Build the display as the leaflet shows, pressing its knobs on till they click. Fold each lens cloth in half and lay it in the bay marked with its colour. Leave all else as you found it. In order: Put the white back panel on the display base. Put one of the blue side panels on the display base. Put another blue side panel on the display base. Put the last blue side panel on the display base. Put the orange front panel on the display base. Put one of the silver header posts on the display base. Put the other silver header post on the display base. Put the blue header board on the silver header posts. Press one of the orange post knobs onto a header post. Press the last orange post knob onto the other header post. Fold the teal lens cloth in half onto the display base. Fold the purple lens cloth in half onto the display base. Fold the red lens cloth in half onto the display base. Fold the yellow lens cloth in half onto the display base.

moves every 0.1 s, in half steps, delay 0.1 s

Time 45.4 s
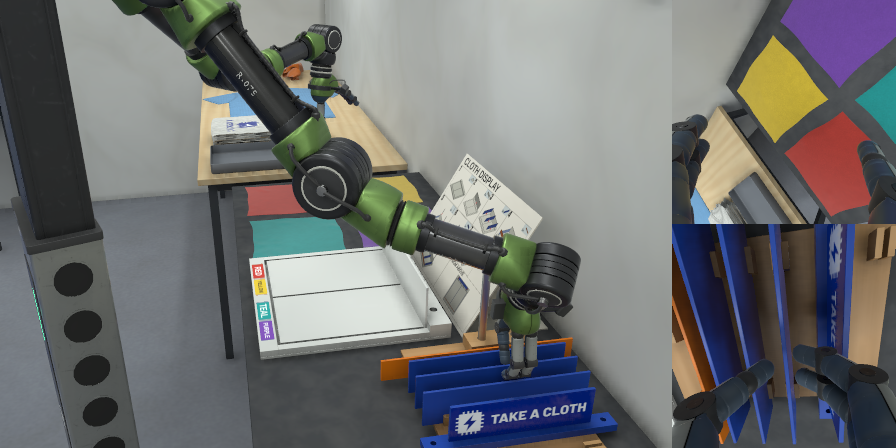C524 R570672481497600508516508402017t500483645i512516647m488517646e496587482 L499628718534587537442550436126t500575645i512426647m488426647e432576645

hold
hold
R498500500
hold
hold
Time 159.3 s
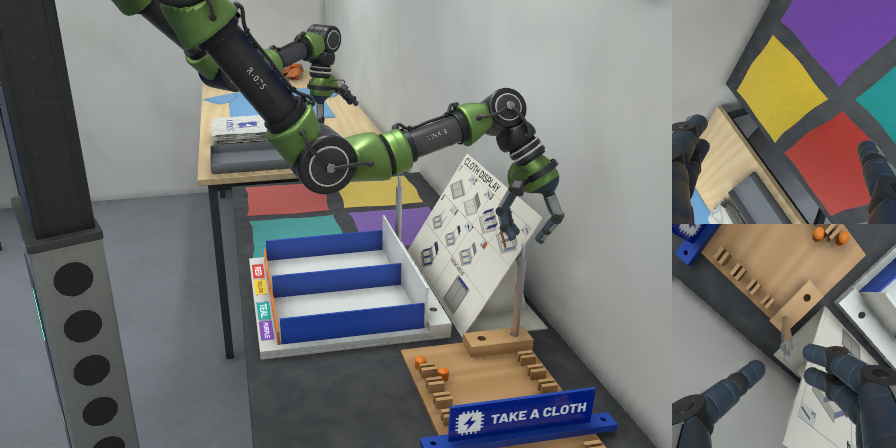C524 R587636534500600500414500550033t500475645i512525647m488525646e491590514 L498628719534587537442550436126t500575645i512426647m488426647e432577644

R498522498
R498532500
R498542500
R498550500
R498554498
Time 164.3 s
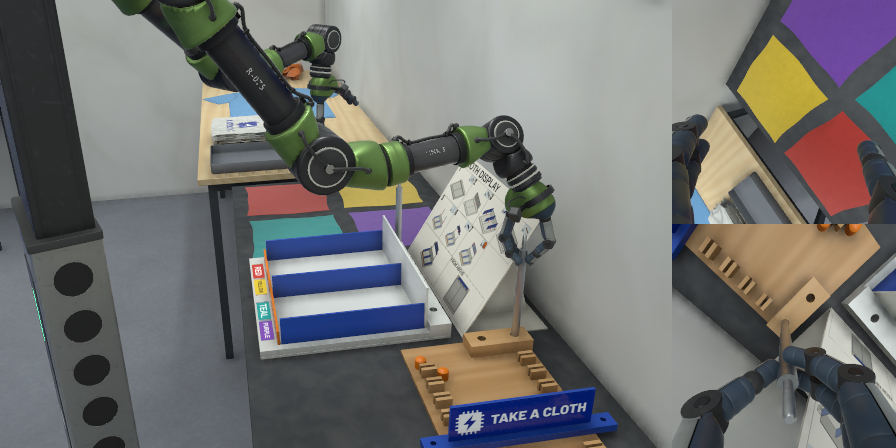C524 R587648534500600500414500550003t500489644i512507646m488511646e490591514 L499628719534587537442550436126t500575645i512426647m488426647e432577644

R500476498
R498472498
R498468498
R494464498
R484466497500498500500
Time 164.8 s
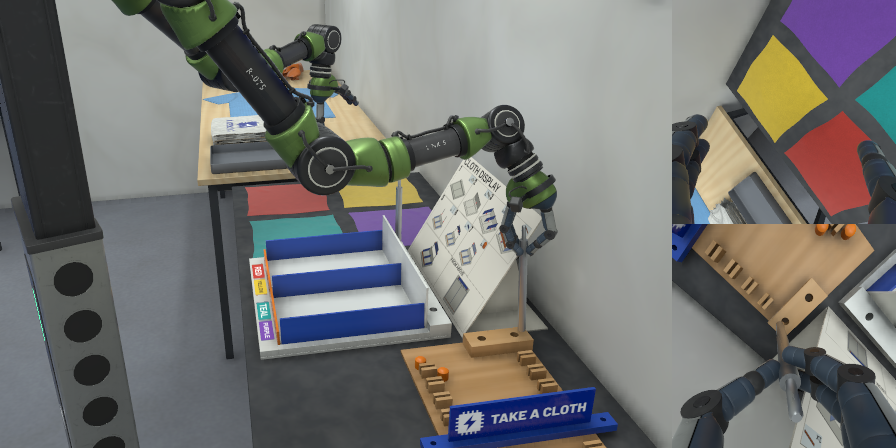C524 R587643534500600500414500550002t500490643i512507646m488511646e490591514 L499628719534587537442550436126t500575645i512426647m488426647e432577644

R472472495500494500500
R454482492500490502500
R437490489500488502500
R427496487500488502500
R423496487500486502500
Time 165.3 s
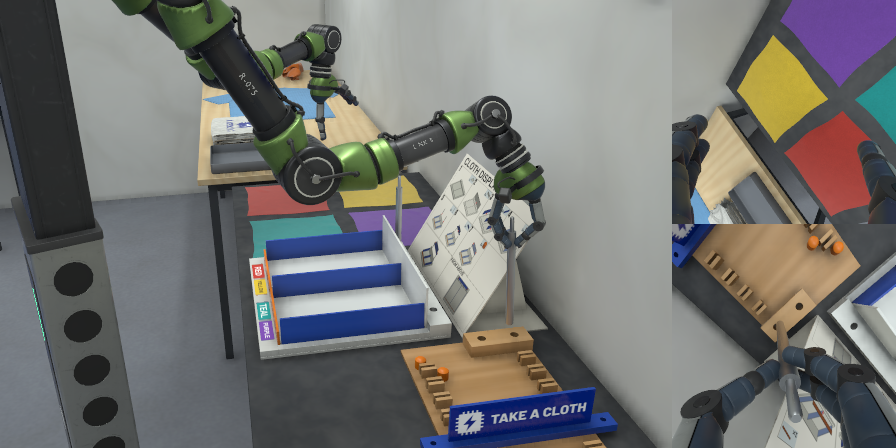C524 R580639533500600500411500546002t500490643i512507646m488511646e484594513 L499628719534587537442550436126t500575645i512426647m488426647e432577644

R423498489502486502500
R424498493500486502500
R426498505500484502500
R429498519500480502500
R439500535502478504500
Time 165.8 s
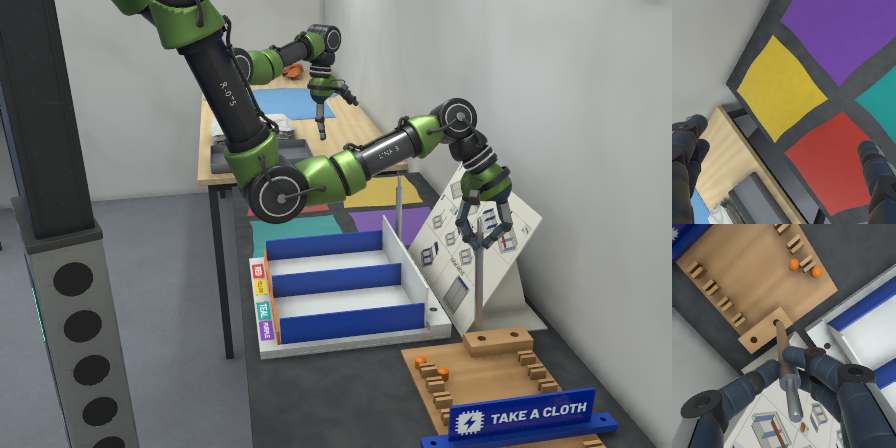C524 R564638533499600500407499536002t500490643i512507646m488511646e470600508 L498628719534587537442550436126t500575645i512426647m488426647e432576644

R450500548502478504500
R459502560502480504500
R465502566502480502500
R469506567502484502500
R473508567502488502500t500519491i500484493m500481491
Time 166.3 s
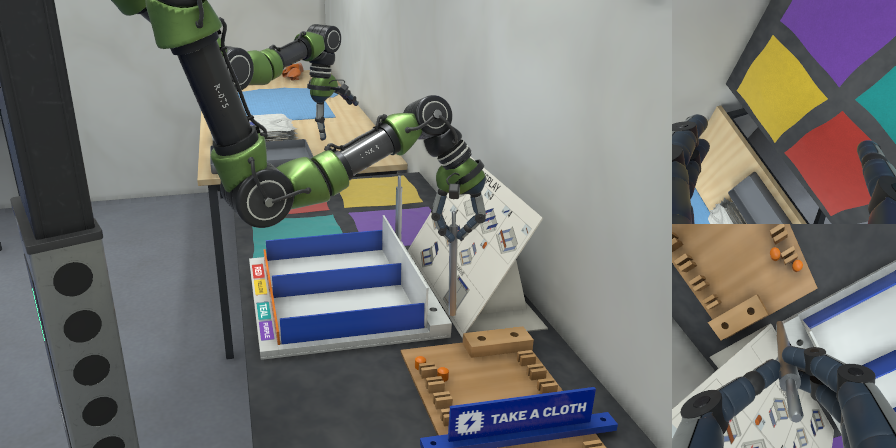C524 R555639544497600501402497522002t500490643i512507646m488511646e464602508 L498628719534587537442550436126t500575645i512426647m488426647e432576645

R477512563
R482514557500496500500
R486512547
R490510536
R493504522502500500500
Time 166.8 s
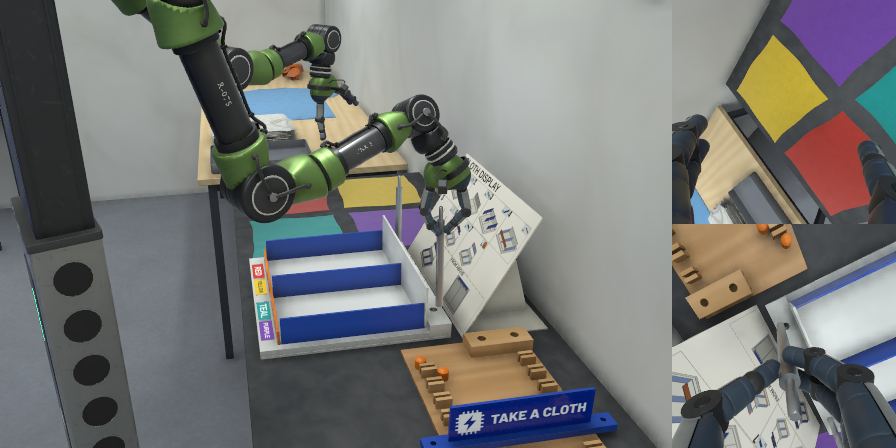C524 R551642556496600500402496517002t500489644i512507646m488511646e464602512 L498628719534587537442550436126t500575645i512426647m488426647e432576645

hold
hold
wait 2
R498500496
R498502496
R496506496498500502500
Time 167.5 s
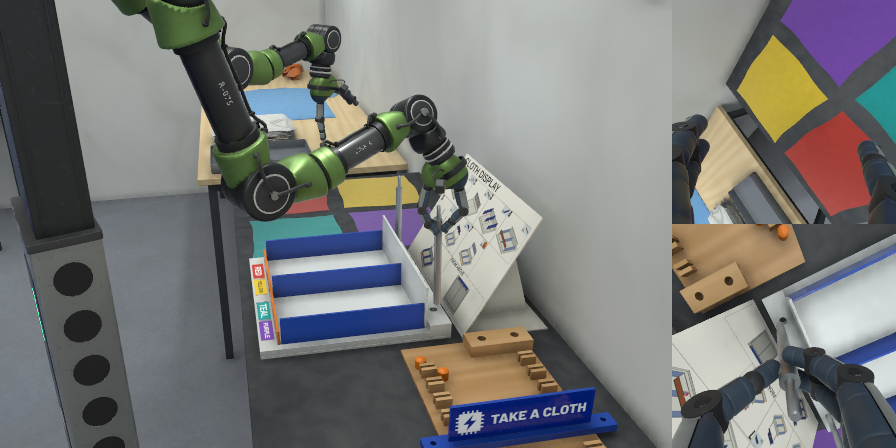C524 R550642558496600501402496517002t500489644i512507646m488511646e464602513 L498628719534587537442550436126t500575645i512426647m488426647e432576645

R496508496
R496508496498500504500
R498506496
R498506496
R498504496500500502500
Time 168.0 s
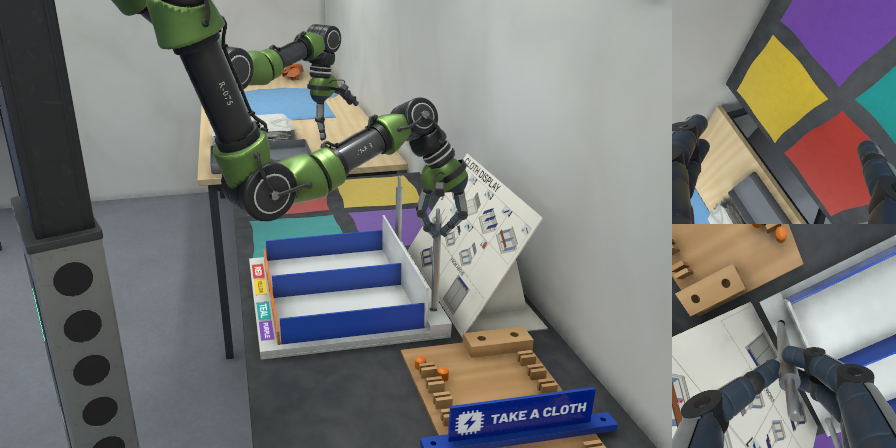C524 R550644558494600500402495517002t500489644i512507646m488511646e464602513 L498628719534587537442550436126t500575645i512426647m488426647e432576645

hold
R498500496
hold
hold
Rt500519491m500480490
hold
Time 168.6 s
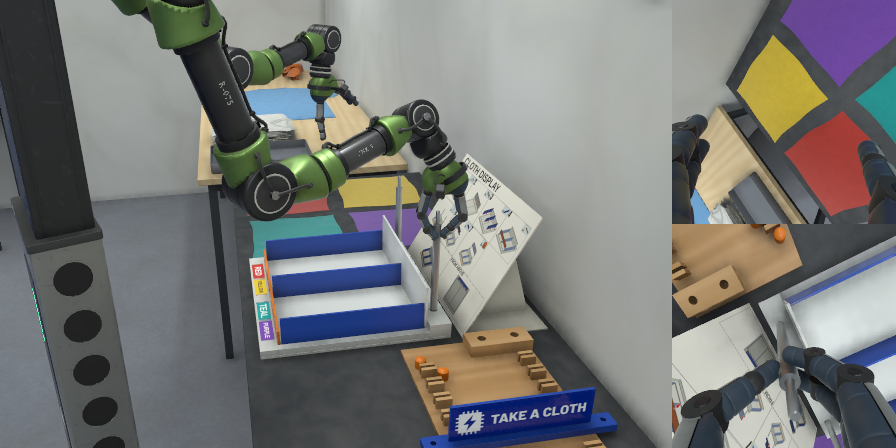C524 R549645558494600500402494517002t500489644i512507646m488511646e465602513 L498628719534587537442550436126t500575645i512426647m488426647e432576645

hold
R498500498
hold
R498502498
R498502498
R498502498
R498502498
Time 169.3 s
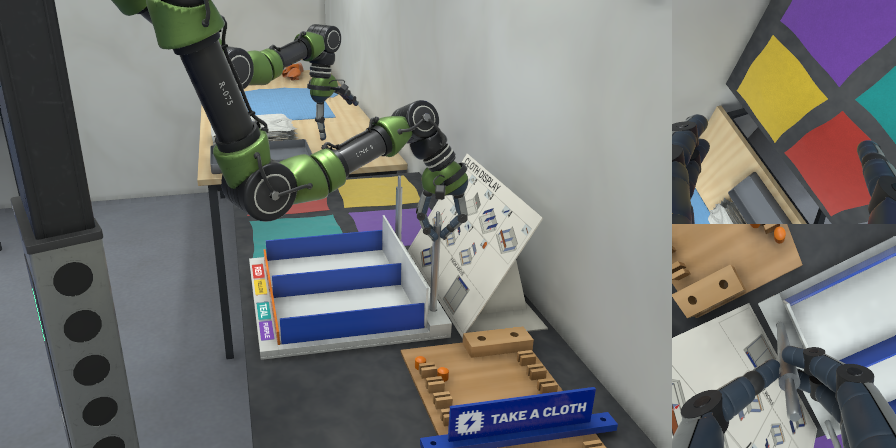C524 R549646558494600500402494517002t500489644i512507646m488510646e464602513 L498628719534587537442550436126t500575645i512426647m488426647e432576645

R498502498
R498502498
hold
R498502498
hold
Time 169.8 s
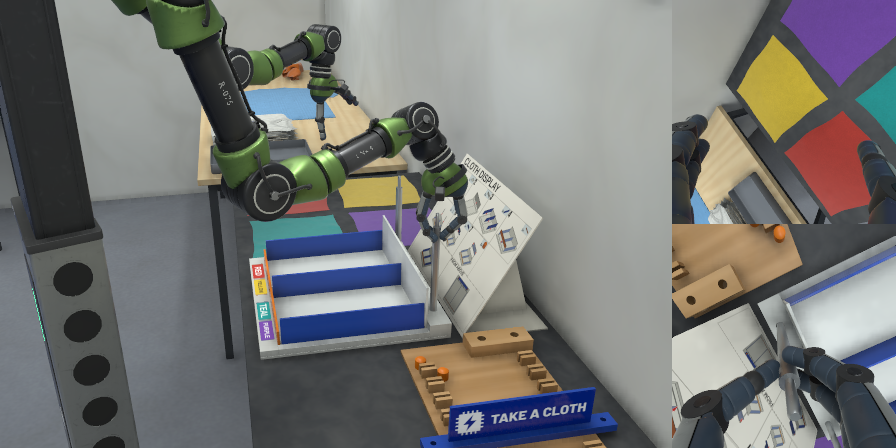C524 R549646558494600500402494517002t500489644i512507646m488510646e464602513 L498628719534587537442550436126t500575645i512426647m488426647e432576645

hold
hold
R500500498
R500502498
R500504498
R498506498
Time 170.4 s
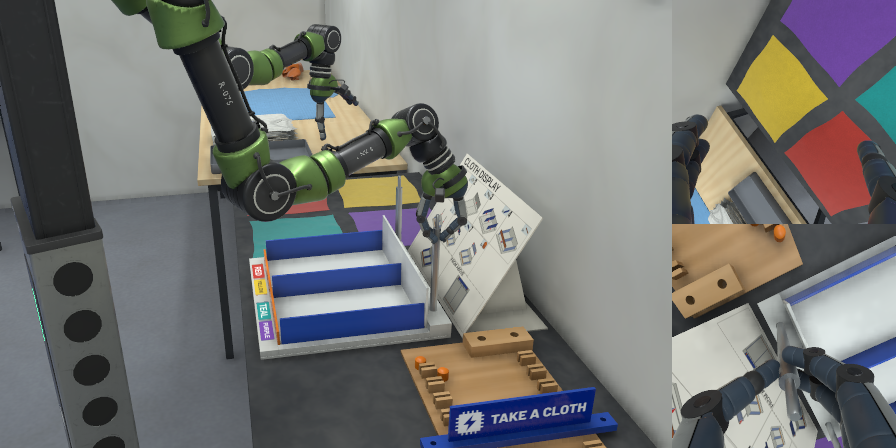C524 R549647558494600500402494517002t500489644i512507646m488510646e464602513 L498628719534587537442550436126t500575645i512426647m488426647e432576645

R498508496
R498510496
R498512498
R498512498
R498512498
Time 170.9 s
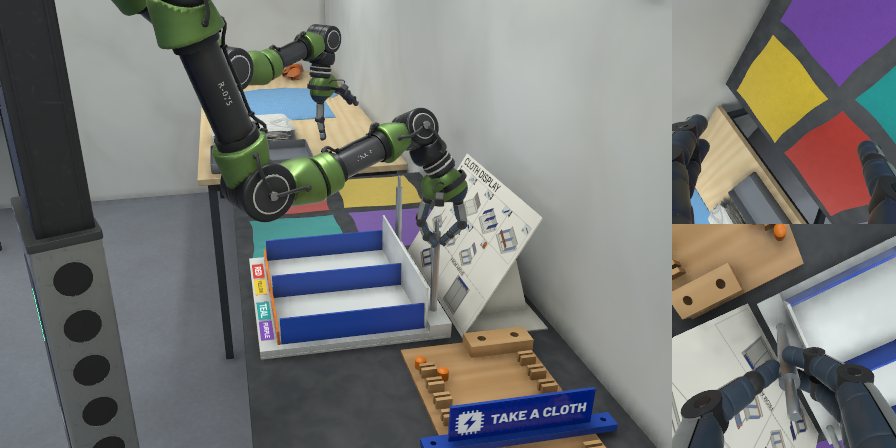C524 R549649558493600500402494517002t500489644i512507646m488510646e464602512 L498628719534587537442550436126t500575645i512426647m488426647e432576645

R498510498
R498510498
R500510498
R500510498
R500508498
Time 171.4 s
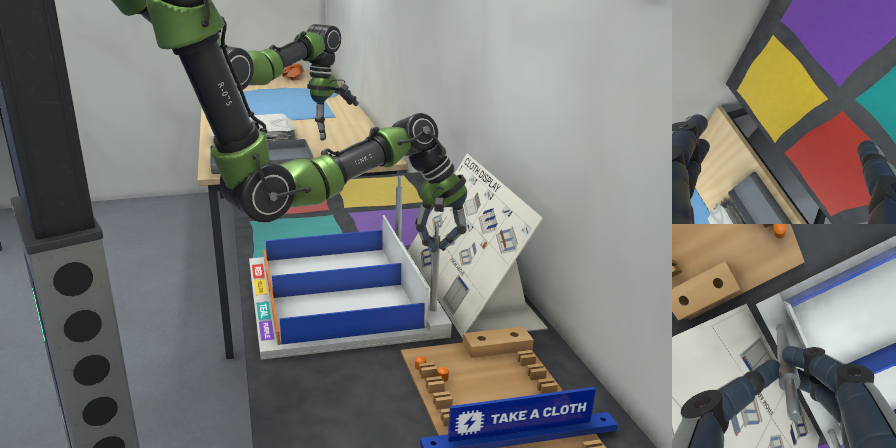C524 R549652558493600500402494517002t500489644i512507646m488510646e464602512 L498628719534587537442550436126t500575645i512426647m488426647e432576645

R498506498
R498504498
hold
R498504496
hold
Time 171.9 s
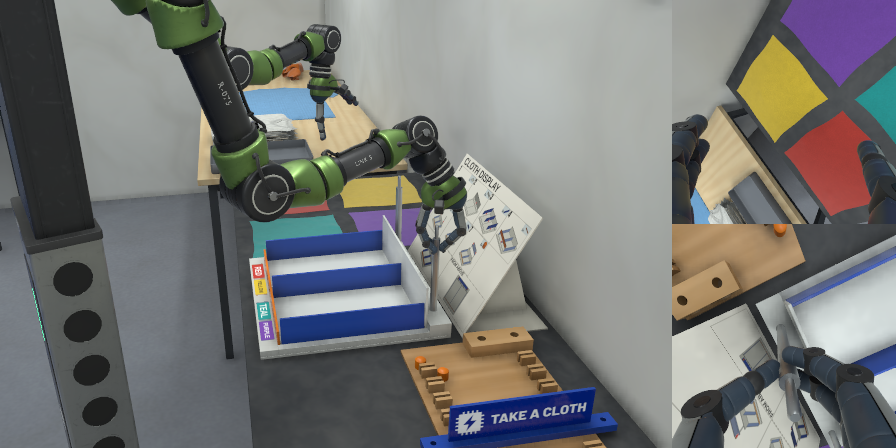C524 R549653558494600500402494517002t500489644i512507646m488510646e464602512 L498628719534587537442550436126t500575645i512426647m488426647e432576645

hold
Rt500514494i500488495m500484493
Rt500505498i500496498m500494498
R498502498t500499500i500501500m500501500
Rt500498500i500502500m500502500
Rt500497500i500503500m500503500
Rt500496500i500504500m500504500
Rt500487500i500517500m500512500
Rt500488501i500517500m500513500
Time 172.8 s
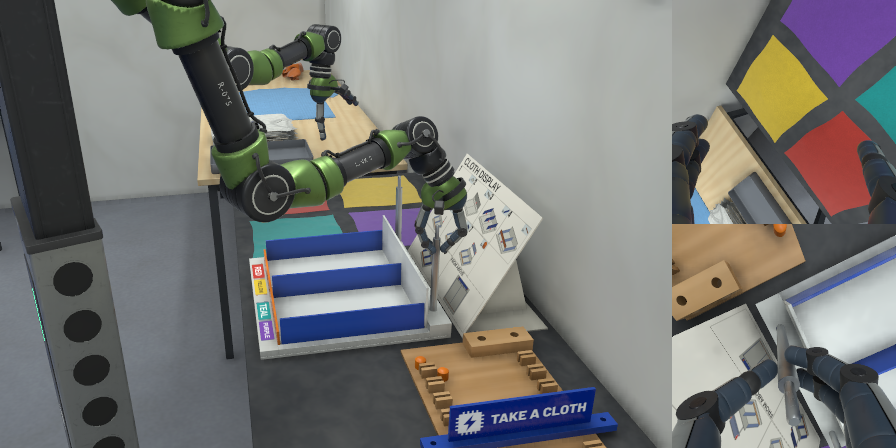C524 R549653558494600500402494517010t500485644i512510646m488514646e464602512 L498628719534587537442550436126t500575645i512426647m488426647e432576645

Rt500492501i500512500m500508500
hold
hold
hold
R500496498
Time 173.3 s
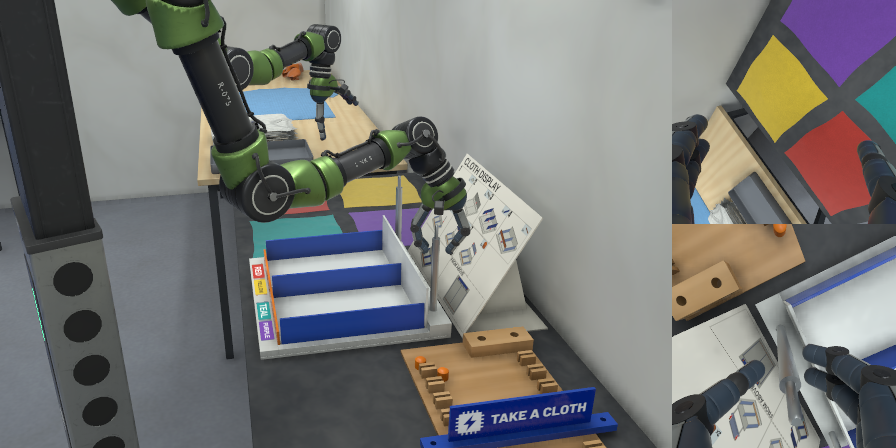C524 R549653558494600500402494517033t500474645i512525646m488525646e464602512 L498628719534587537442550436126t500575645i512426647m488426647e432576645

hold
hold
R498496496
hold
hold
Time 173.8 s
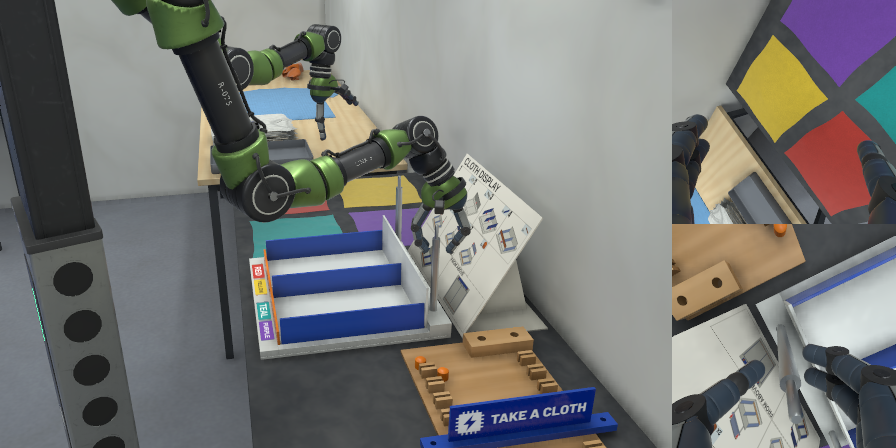C524 R549653558494600500402494517033t500474645i512525646m488525646e464602512 L498628719534587537442550436126t500575645i512426647m488426647e432576645

hold
R498484500
R496466500
R498440500
R498422496500502500500
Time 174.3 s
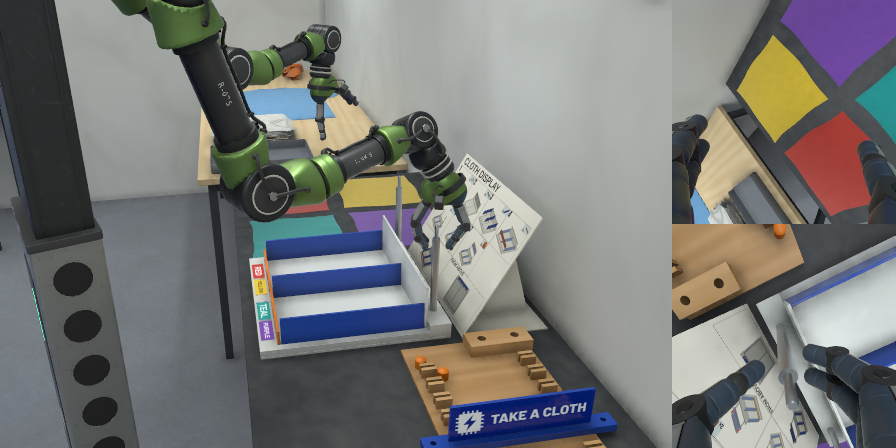C524 R549650558494600500402494517033t500474645i512525646m488525646e464602512 L498628719534587537442550436126t500575645i512426647m488426647e432576645

R501408486500506500500
R505410470500512500500
R513436439498524500500
R522468411498534498500
R525492393498540498500
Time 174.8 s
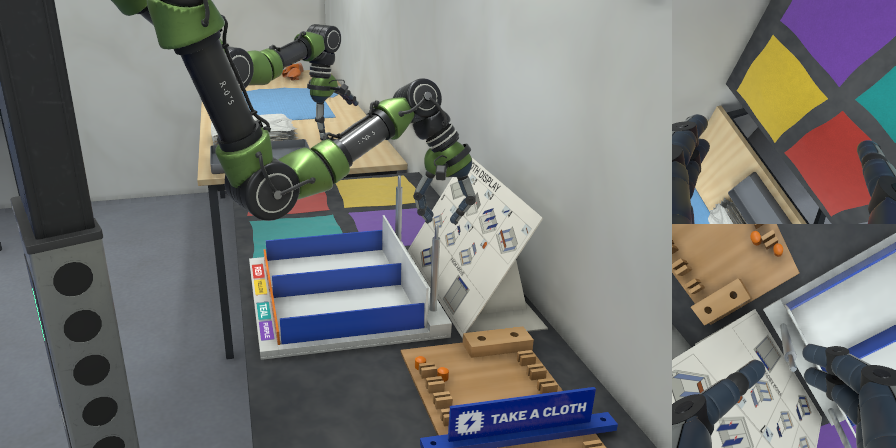C524 R551634552494600500404494526033t500474645i512525646m488525646e466601513 L498628719534587537442550436126t500575645i512426647m488426647e432576645

R527502385498544496500
R527506383498546498500
R527508383498546496500
R529508383498546496500
R529508383498546496500
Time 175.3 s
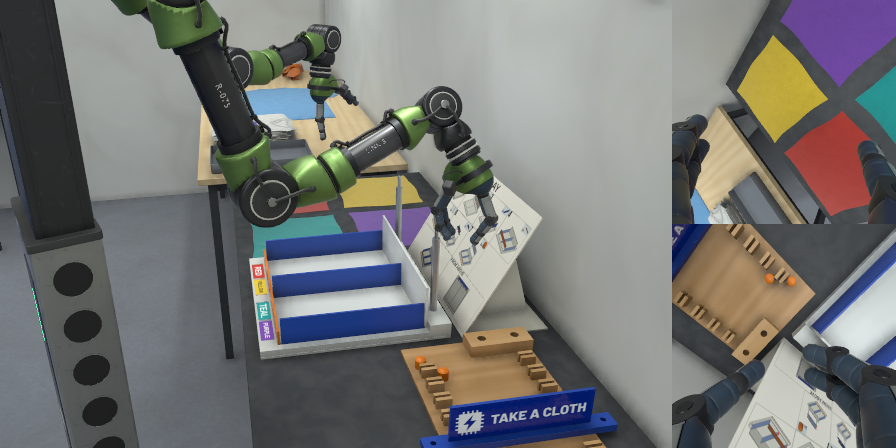C524 R557634529496600501417496555033t500474645i512525646m488525646e466602508 L498628719534587537442550436126t500575645i512426647m488426647e432576645

R527510385498546498500
R527512385498544498500
R527520387498544498500
R527528389498542498500
R525540393500542498500
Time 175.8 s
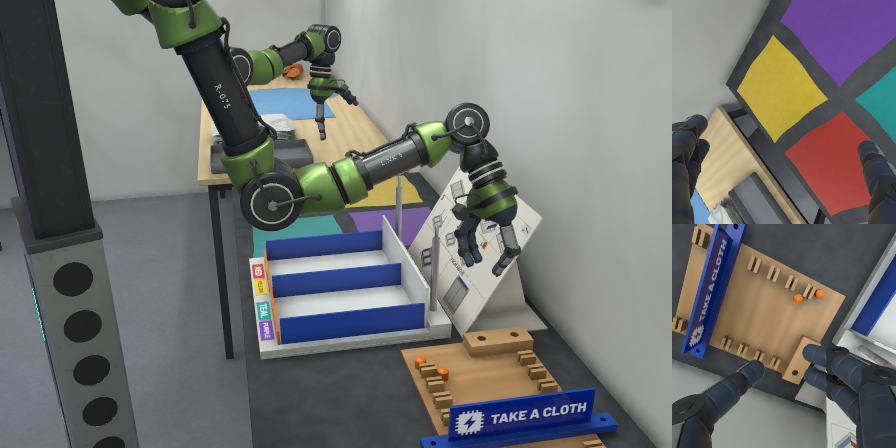C524 R563638505498600501439498579033t500474645i512525646m488525646e470601503 L498628719534587537442550436126t500575645i512426647m488426647e432576645

R524552397500538498500
R522564403502536500500
R522570407502534500500
R520576411504532502500
R520578415504530502500
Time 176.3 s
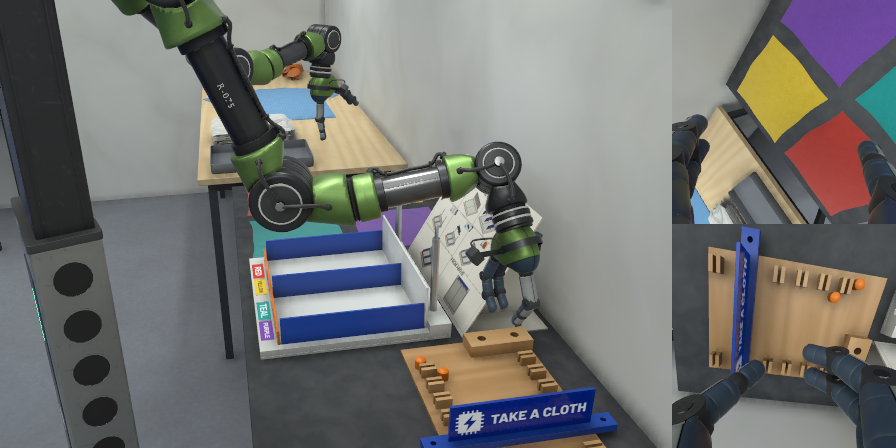C524 R568650484498600503462496592033t500474645i512525646m488525646e475599498 L499628719534587537442550436126t500575645i512426647m488426647e432576645

R519574421504528500500
R517568429504526500500
R512556443504522500500
R508542456502516500500
R505524474500510500500
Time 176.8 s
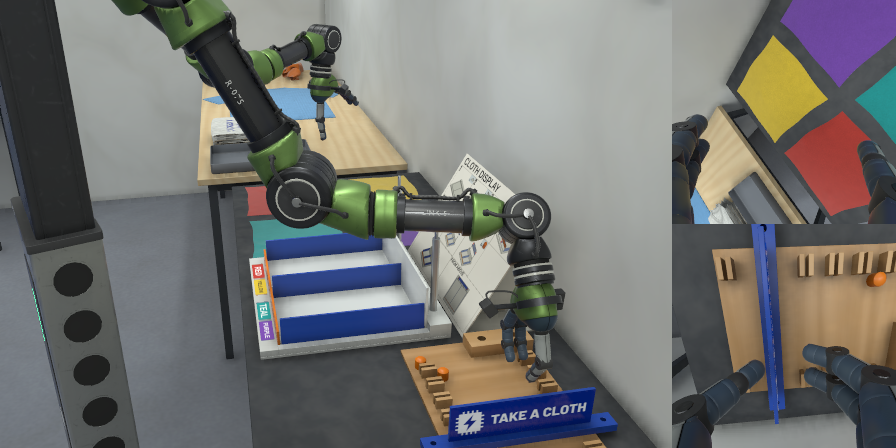C524 R573665469498600507480493598033t500474645i512525646m488525646e484595493 L499628719534587537442550436126t500575645i512426647m488426647e432576645

hold
hold
R496498498
hold
hold
R498506498
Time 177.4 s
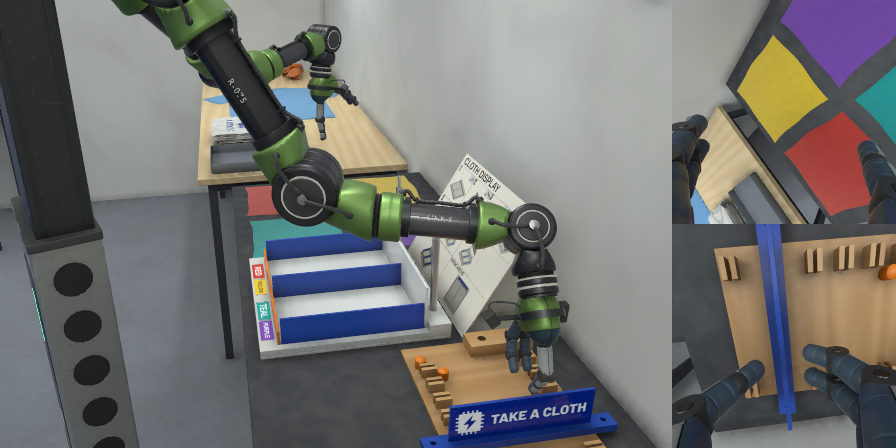C524 R573667467498600507483493598033t500474645i512525646m488525646e486594491 L499628719534587537442550436126t500575645i512426647m488426647e432576645

R498514500
R498526500
R498536500
R498546500500500498500
R496550500
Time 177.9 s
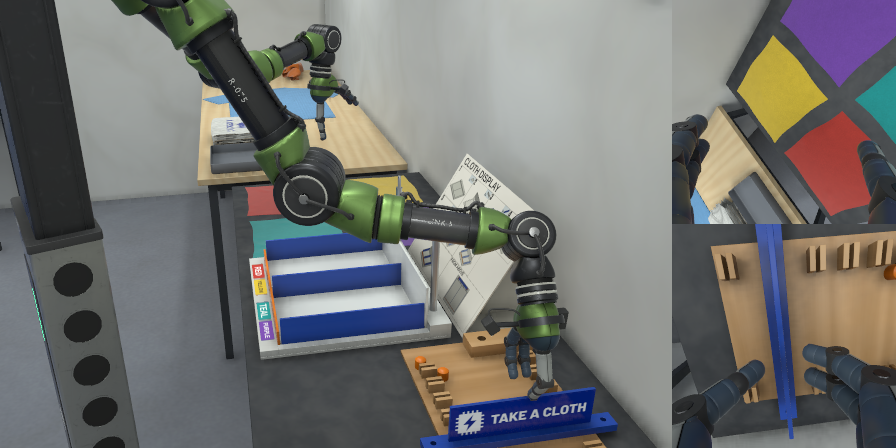C524 R573671467498600507483493598033t500474645i512525646m488525646e487594491 L499628719534587537442550436126t500575645i512426647m488426647e432576645

R496550500
R498546500
R498538500
R496528500
R498516500
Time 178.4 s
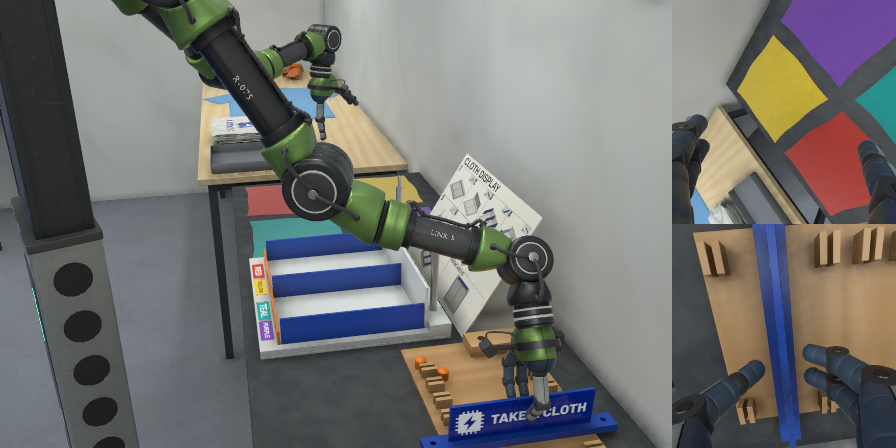C524 R573681467499600507483493598033t500474645i512525646m488525646e491591491 L499628719534587537442550436126t500575645i512426647m488426647e432576645

hold
hold
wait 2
Rt500504500i500496500m500496500
hold
Rt500505500m500496500
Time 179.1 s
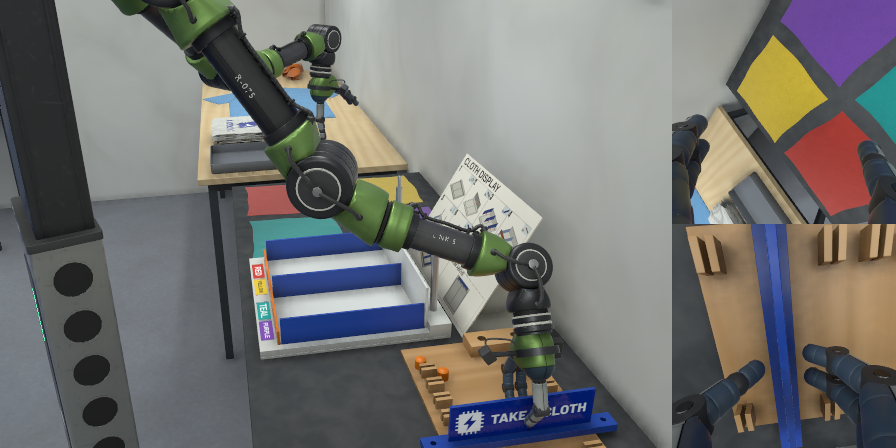C524 R573683467499600507483493598032t500475645i512524646m488524646e492591491 L499628719534587537442550436126t500575645i512426647m488426647e432576645

Rt500504500i500496500m500496500
Rt500504500i500496500m500496500
Rt500504500m500496500
Rt500504500i500496500m500496500
Rt500504500i500496500m500496500
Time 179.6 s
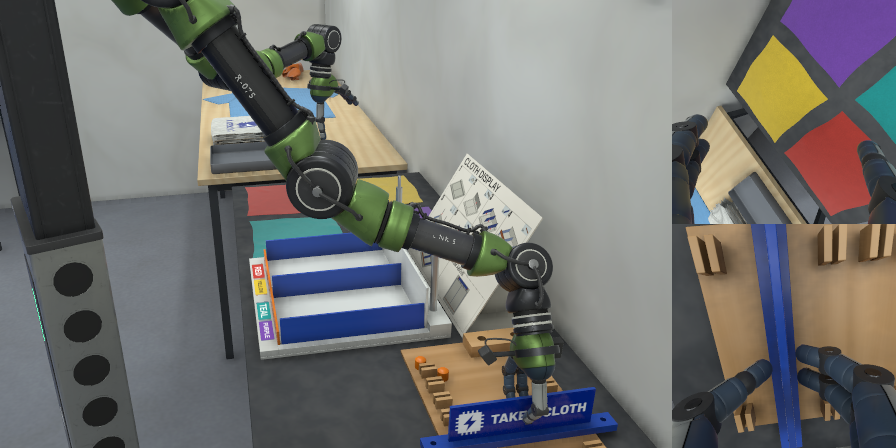C524 R573683467499600507483493598019t500482645i512518646m488518646e492591491 L499628719534587537442550436126t500575645i512426647m488426647e432576645

Rt500504500m500496500
Rt500504500i500496500m500496500
Rt500504500i500496500m500496500
Rt500504500m500496500
Rt500504500i500496500m500496500
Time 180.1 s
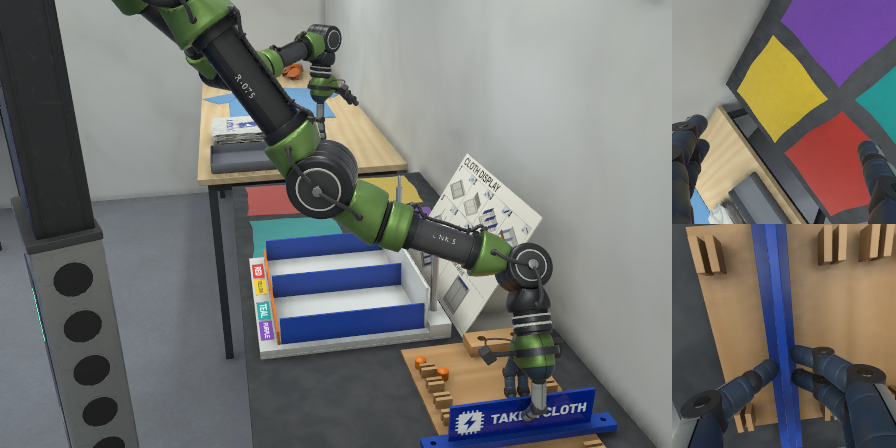C524 R573683467499600507483493598008t500487645i512513646m488513646e492591491 L499628719534587537442550436126t500575645i512426647m488426647e432576645

Rt500505500i500496500m500496500
Rt500499500m500496500
Rt500504498i500498499m500497499
Rt500513494i500491496m500491496
Rt500522488i500485493m500485492
Rt500523487i500484492m500483491
Ri500483492m500482491
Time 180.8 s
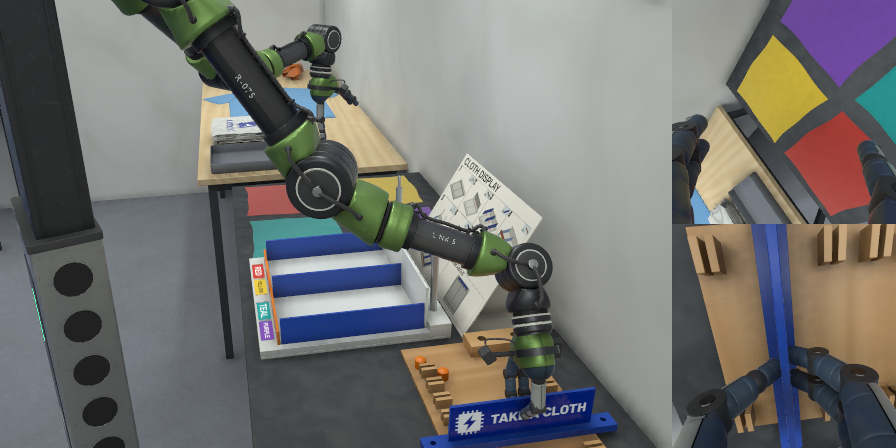C524 R573683467499600507483493598000t500492645i512509646m488509646e492591491 L499628719534587537442550436126t500575645i512426647m488426647e432576645

hold
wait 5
R496492500
R496488500
R498484500
R498480500
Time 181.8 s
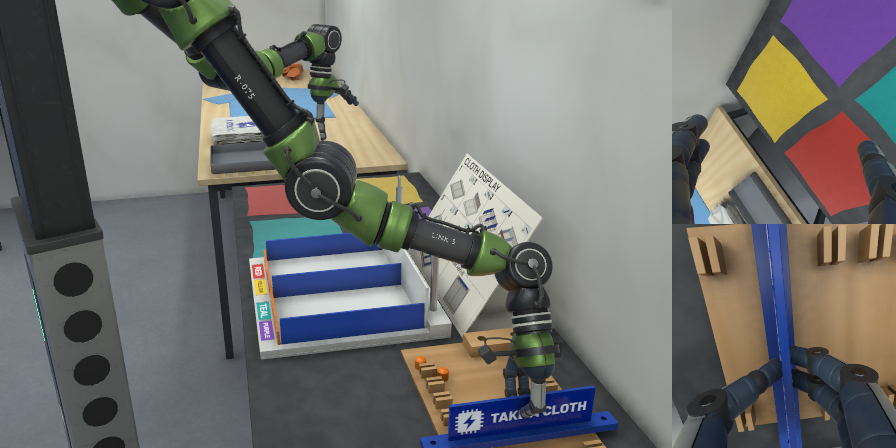C524 R573683467499600507483493598000t500492644i512509646m488509646e492591491 L499628719534587537442550436126t500575645i512426647m488426647e432576645

R498476500
R498472500
R498472500
R496468500
R494448502
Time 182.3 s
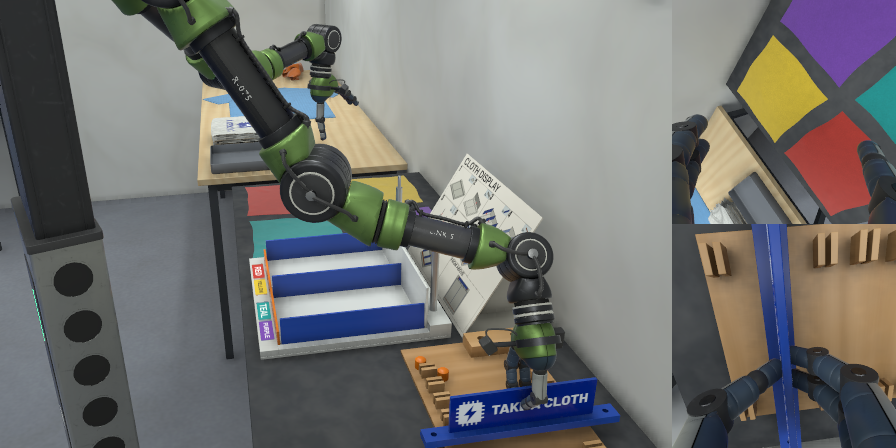C524 R573678467499600507483493598000t500492644i512509646m488509646e490592491 L499628719534587537442550436126t500575645i512426647m488426647e432576644

R492422504
R492404508
R491398512
R489396518502496500500
R485400527502490500500
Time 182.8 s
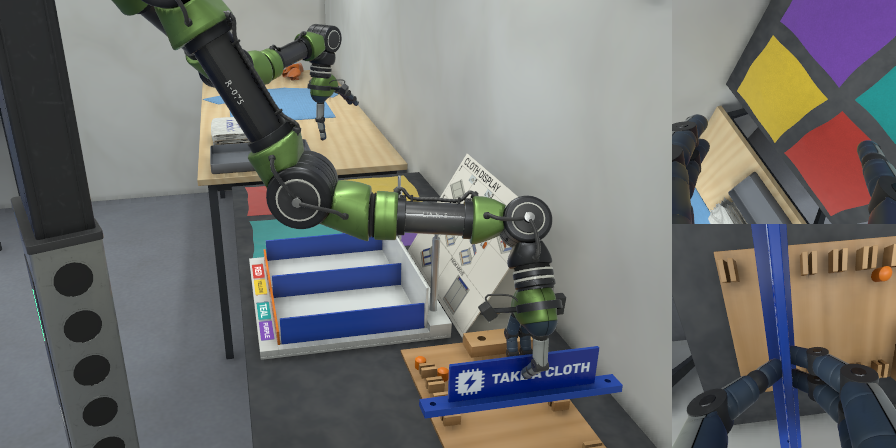C524 R572662469499600507483493598000t500492644i512509646m488509646e484595492 L499628719534587537442550436126t500575645i512426647m488426647e432576645

R484406541500484500500
R480414553500480502500
R479420563500476502500
R477426569500472502500
R475432573500468500500
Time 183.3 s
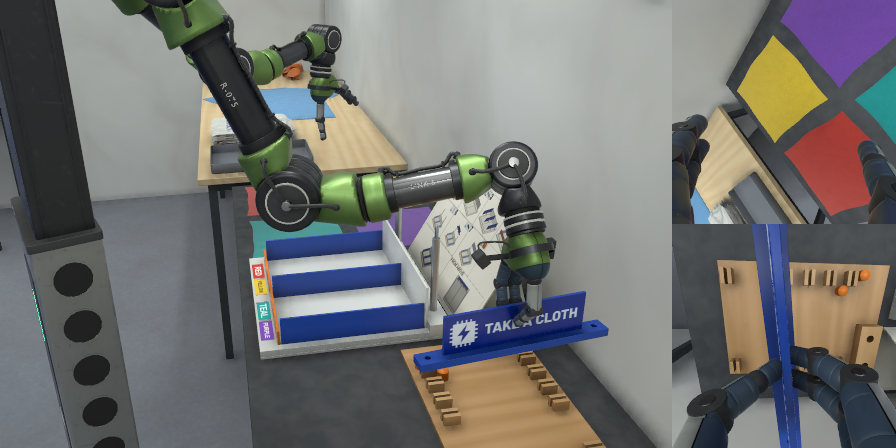C524 R569644478498600507471493595000t500492644i512509646m488509646e479598495 L499628719534587537442550436126t500575645i512426647m488426647e432576645

R475434577500466500500
R473436577500466500500
R473436579500468500500t500520489i500482491
R473440579502468502500
R473444581502466502500
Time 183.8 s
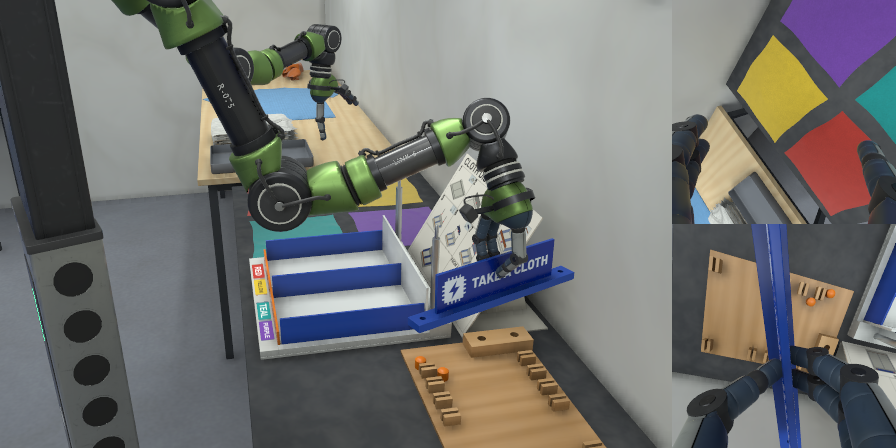C524 R564631495497600505449494586000t500492644i512509646m488509646e474600500 L499628719534587537442550436126t500575645i512426647m488426647e432576645

R476448585502464502500
R476452587500464500500
R476458589500464500500
R474466591500466500500
R476472593502466500500
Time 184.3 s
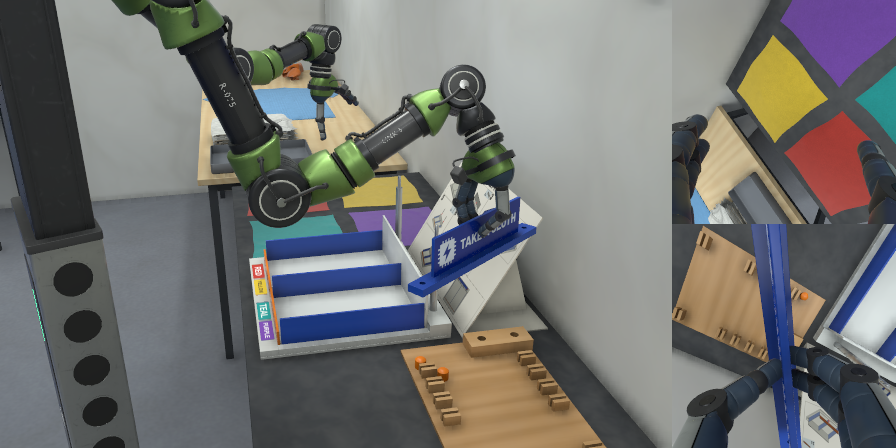C524 R559621513495600504429494570000t500492644i512509646m488509646e473600504 L499628719534587537442550436126t500575645i512426647m488426647e432576645

R476478593502466500500
R478484595502464500500
R478488595500464500500
R478492597500464500500
R476496599500466500500
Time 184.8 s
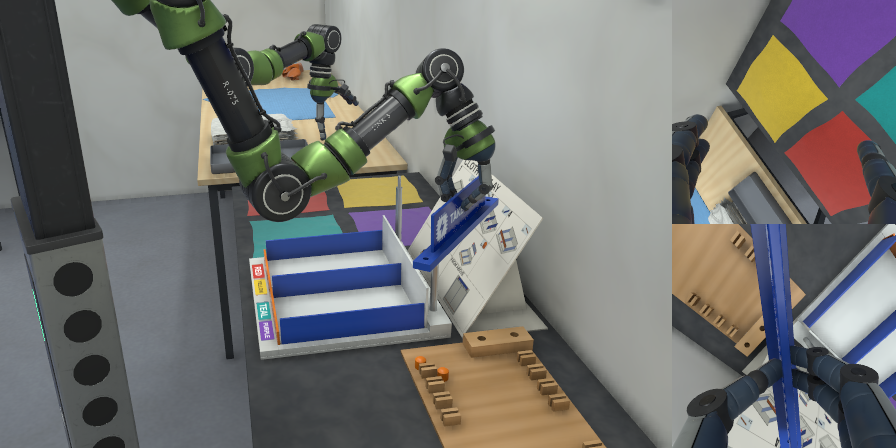C524 R555618533494600503414494550000t500492644i512509646m488509646e471600509 L499628719534587537442550436126t500575645i512426647m488426647e432576645

R476498599502466502500
R476498599502466502500
R478496597502464500500
R478496597502464500500
R478498597502464500500
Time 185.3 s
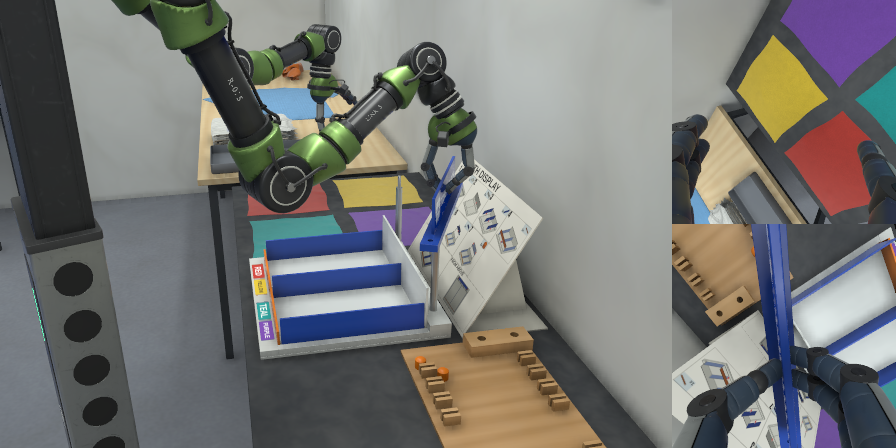C524 R550618554493600501404493527000t500492644i512509646m488509646e471599515 L499628719534587537442550436126t500575645i512426647m488426647e432576644

R478498599500466500500
R478500599500468500500
R478504599500468500500
R480508597502470500500t500520490m500481491
R482510597502472500500
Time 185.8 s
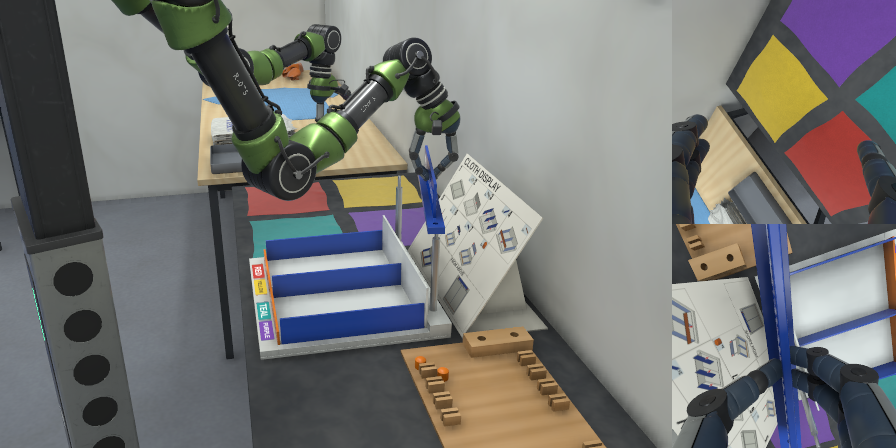C524 R546619575493600499400493503000t500492644i512509646m488509646e472597523 L498628719534587537442550436126t500575645i512426647m488426647e432576644

R482512591502474500500
R483510581502478500500
R487510565502482500500
R490506548502486500500
R493502528
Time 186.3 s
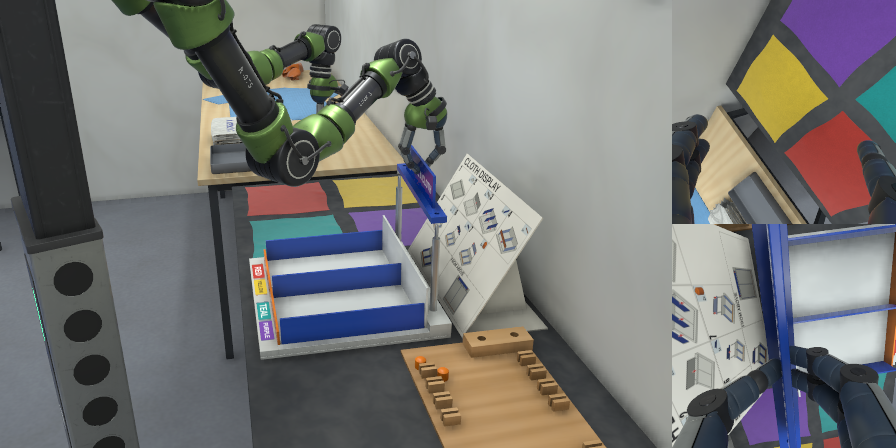C524 R543622593493600498401493486000t500492645i512509646m488509646e473594531 L498628719534587537442550436126t500575645i512426647m488426647e432577644

hold
hold
hold
hold
hold
hold
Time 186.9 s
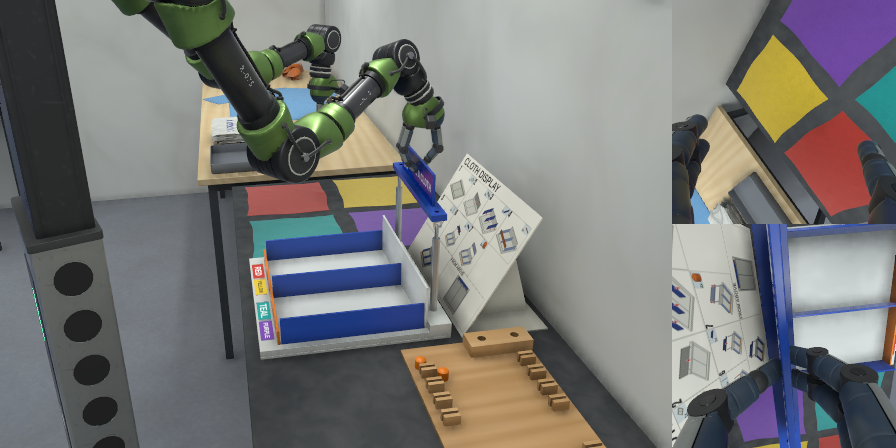C524 R543622596493600498402492484000t500492645i512509646m488509646e474593533 L498628719534587537442550436126t500575645i512426647m488426647e432577644

R500498494
hold
hold
hold
R498498496
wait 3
R498500498
R498502498
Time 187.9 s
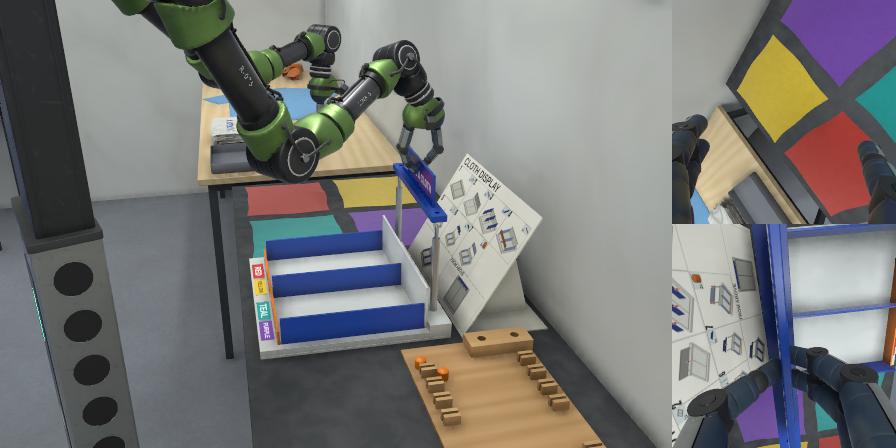C524 R543622595493600498402492484000t500492645i512509646m488509646e474593532 L498628719534587537442550436126t500575645i512426647m488426647e432577644

R498504498500498500500
R498506498
R498508498500498502500
R498508498
R500506498
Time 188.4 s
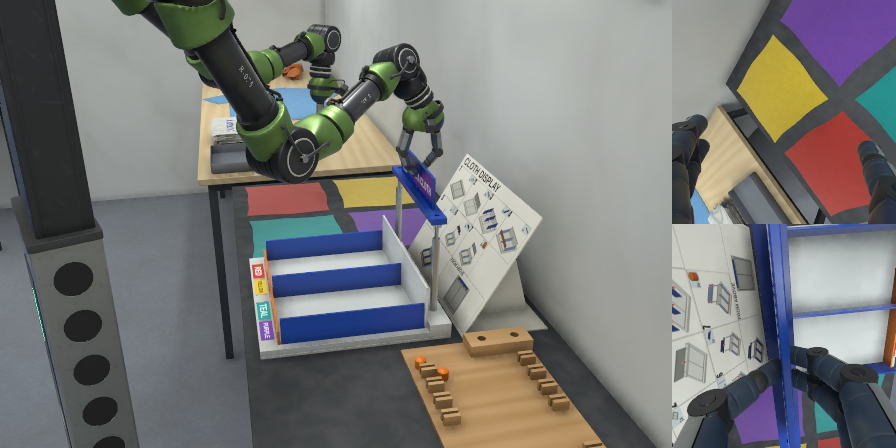C524 R542624595492600498402492483000t500492645i512509646m488509646e473593532 L498628719534587537442550436126t500575645i512426647m488426647e432577644

R500504498
R500502498500498500500
hold
R498498496
hold
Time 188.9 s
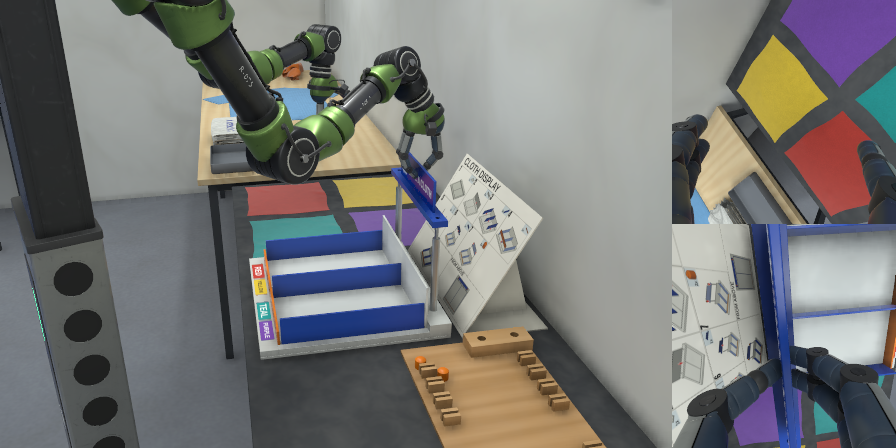C524 R542626596492600498402491482000t500492645i512509646m488509646e473593532 L498628719534587537442550436126t500575645i512426647m488426647e432577644

hold
R498498496
R498500496
hold
R498502496
hold
R500502496
